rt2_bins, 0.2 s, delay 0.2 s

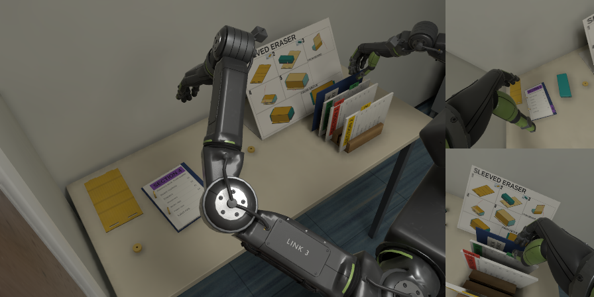R 447 -441 1016, 23 28 -93, 95 -28 15, 12, tips 15 33 124, 21 60 125, 4 61 125, -12 61 121, -27 63 109. L 571 92 1180, 0 0 -100, -100 0 0, 96, tips 15 12 123, 21 -106 124, 4 -106 125, -13 -107 122, -28 -104 102. Base. Camera 43 564 1748, 51 -48 -72, -74 -67 -7

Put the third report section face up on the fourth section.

0 128 128 127 128 128 128 223 128 128 128 128 128 128 128 128 128 128 128 128 128 128 128 128 128 128 128 128 128 0 128 128 128 128 128 128 128 128 128 128 128 128 128 128 128 128 128 128
